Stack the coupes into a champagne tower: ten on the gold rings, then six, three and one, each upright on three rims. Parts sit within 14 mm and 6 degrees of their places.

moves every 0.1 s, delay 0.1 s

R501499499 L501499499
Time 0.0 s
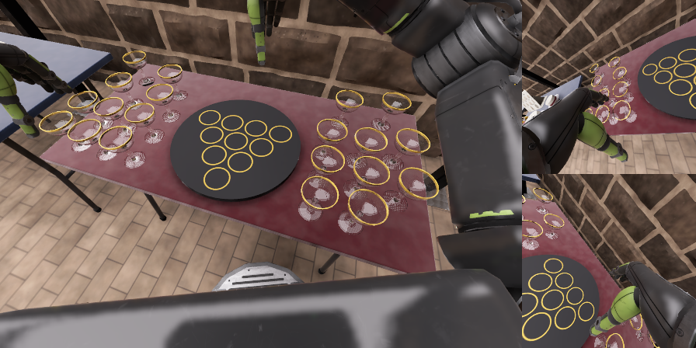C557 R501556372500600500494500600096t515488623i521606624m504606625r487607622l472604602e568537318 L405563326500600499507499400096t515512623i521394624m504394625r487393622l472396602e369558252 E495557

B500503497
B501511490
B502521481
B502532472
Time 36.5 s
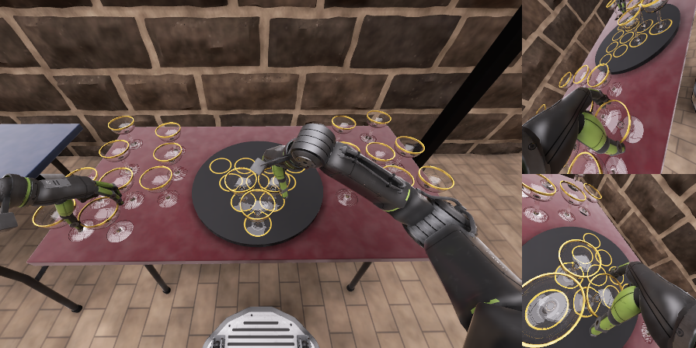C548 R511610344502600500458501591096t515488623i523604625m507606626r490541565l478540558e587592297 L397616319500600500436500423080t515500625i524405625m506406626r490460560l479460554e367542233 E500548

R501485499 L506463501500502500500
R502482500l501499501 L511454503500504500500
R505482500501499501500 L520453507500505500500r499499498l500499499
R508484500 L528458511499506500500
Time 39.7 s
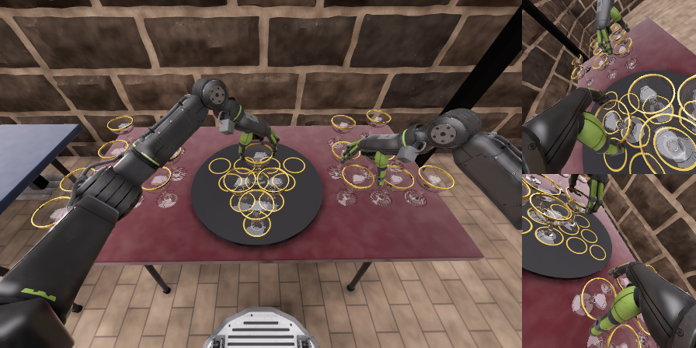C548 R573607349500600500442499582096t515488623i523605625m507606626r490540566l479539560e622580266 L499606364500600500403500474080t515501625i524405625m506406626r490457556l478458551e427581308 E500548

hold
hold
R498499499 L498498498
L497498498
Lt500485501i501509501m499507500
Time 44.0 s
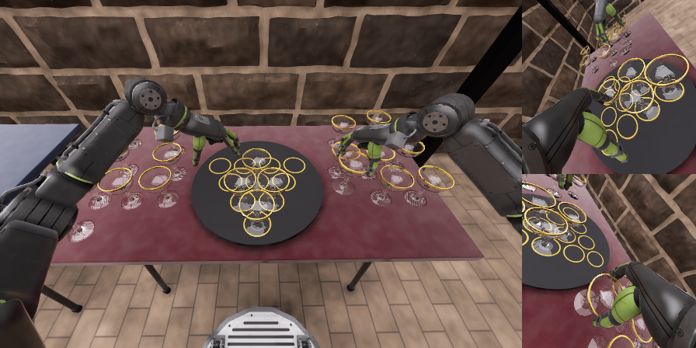C548 R566600352500600500445500584082t515499625i523597626m506595626r490543556l478542551e619580274 L467600353500600502407501463096t515512623i524394624m506394625r490460566l478461559e399582293 E500548

R475494507500503500500 L449500483499494500500e466493466
R475496507500502500500 L449500482499494500500e467489464
R475497506500502500500 L449500482499494500500
R476497506500502500500 L450499482499494500500
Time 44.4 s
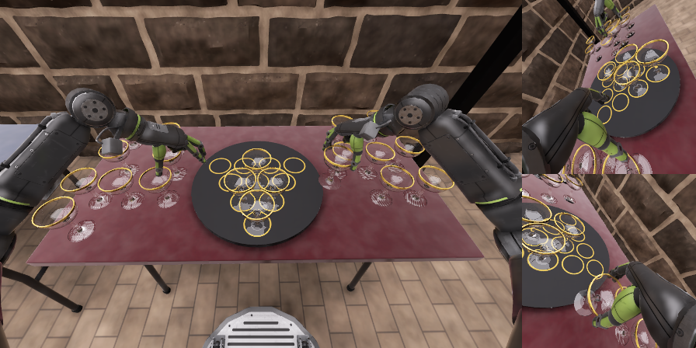C548 R556598355500600500449500586082t515499625i523597626m506595626r490543556l478542551e612581282 L445600345501600502411501454096t515512623i524394624m506394625r490460566l478461559e383579278 E500548

R476497507501503500500 L450499482500494500500
R476497507501503500500 L450499483500494500500
R476498506500502500500 L450500483499494500500
R476498507500502500500 L450500483499494501500
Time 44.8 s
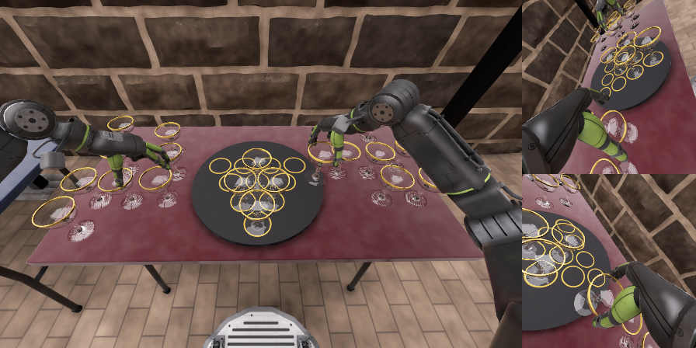C548 R545598359500600500452500588082t515499625i523597626m506595626r490543556l478542551e605582289 L422600338501600502416502446096t515512623i524394624m506394625r490460566l478461559e372572260 E500548

R476500507500502500500 L450499482500494501500
R477502507501503500500 L451499482500494500500
R478505506 L451499483499494500500
R481508505500502500500 L451500483499494500500
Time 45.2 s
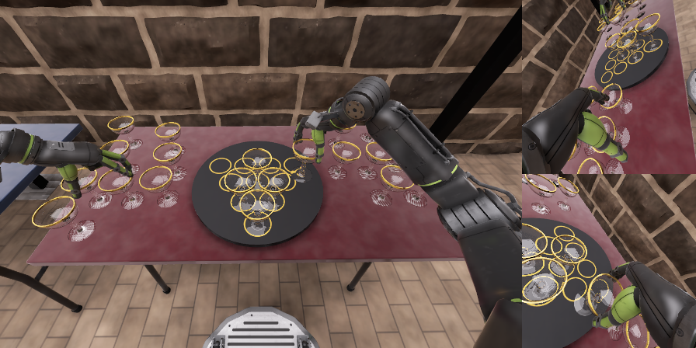C548 R534598362500600500455501590082t515499625i523597626m506595626r490543556l478542551e597583296 L400601331501600501421501438096t515512623i524394624m506394625r490460566l478461559e367558244 E500548

R484509504 L452503483500495500500
R487508503500501501500 L455509484500495501500
R489507503 L458514485499495501500
R493505502500501500500 L470515488499497500500
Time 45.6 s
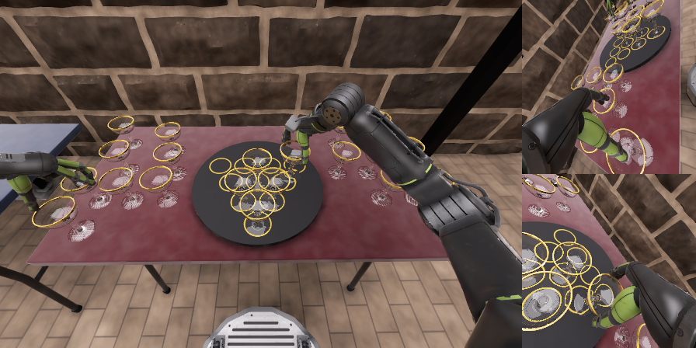C548 R526602365500600499457501590082t515499625i523597626m506595626r490543556l478542551e591585299 L378603324501600501427501432096t515512623i524394624m506394625r490460566l478461559e367544236 E500548

R495503501 L481512492
R499501500 L492507496
L499501498
L502499499500499501500
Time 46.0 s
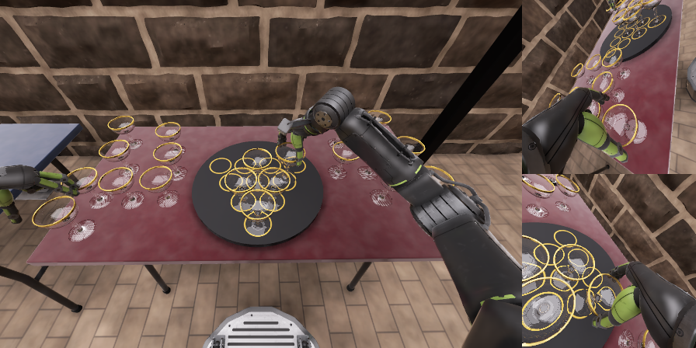C548 R524604366500600499458501591082t515499625i523597626m506595626r490543556l478542551e589585299 L368609320501600500429501430096t515512623i524394624m506394625r490460566l478461559e367544235 E500548

hold
L501499499500500500500
hold
L501498499
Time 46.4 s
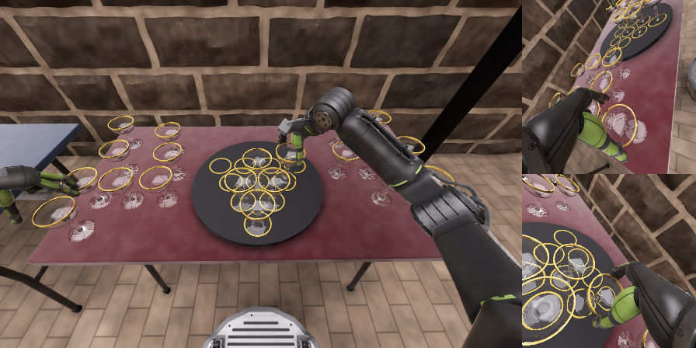C548 R524604366500600499458501591082t515499625i523597626m506595626r490543556l478542551e589585299 L368609320500600500429500429096t515512623i524394624m506394625r490460566l478461559e367544235 E500548

hold
hold
R502498499
hold
hold
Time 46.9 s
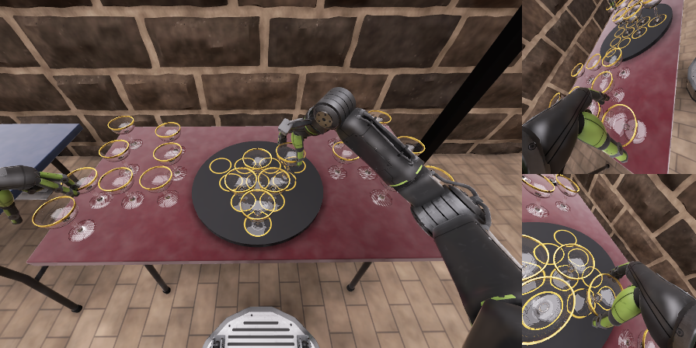C548 R524604366500600499458501591082t515499625i523597626m506595626r490543556l478542551e589585299 L368609320501600500429500429096t515512623i524394624m506394625r490460566l478461559e367544235 E500548

hold
R499503496501500499500 L501504499
R496507494502500498500 L502510498
R496510494503500497500 L502512498
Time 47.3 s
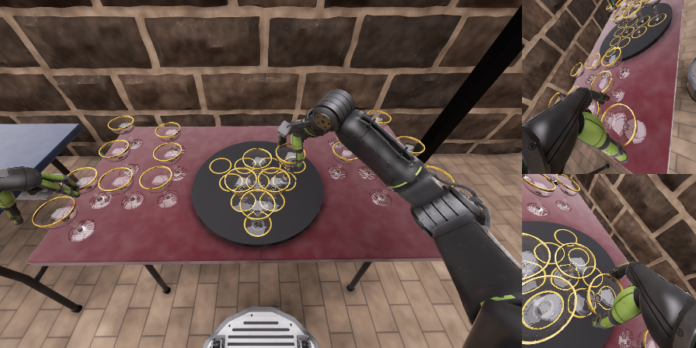C548 R523606365501600500458501591082t515499625i523597626m506595626r490543556l478542551e589586299 L368610320501600500429500429096t515512623i524394624m506394625r490460566l478461559e367544235 E500548

R497509496503500497500t499510501i500493501 L501511499
R499506497 L501508499500500501500
R500503498500500499500 L501504499
R501501499 L501501499
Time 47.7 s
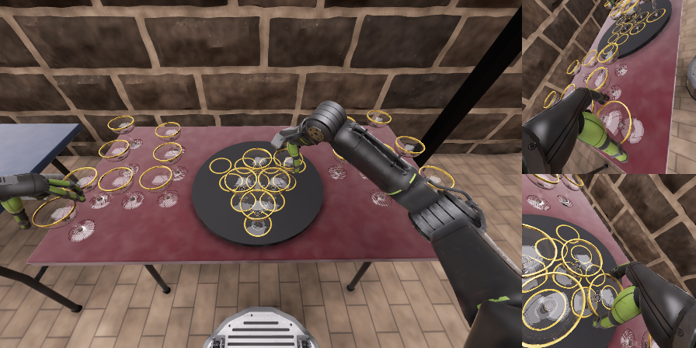C548 R522610364505600503458499591082t515499625i524596626m506595626r490543556l478542551e589588298 L368615320500600500429500429096t515512623i524394624m506394625r490460566l478461559e367545236 E500548

hold
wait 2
Rt501510501
L502498499
hold
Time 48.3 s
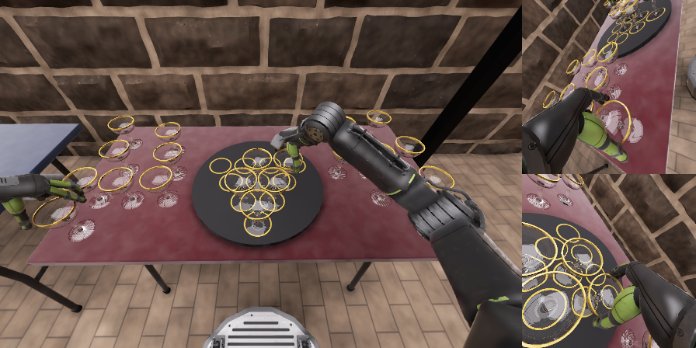C548 R522610364505600503458500591082t515499625i524596626m506595625r490543556l478542551e589588298 L368616320500600500429500429096t515512623i524394624m506394625r490460566l478461559e367545236 E500548

Rt501512501i499492501m500494500 L502498499
hold
hold
hold
Rt501506500i500497500m500498500 Lt500486501i500512501m500513500
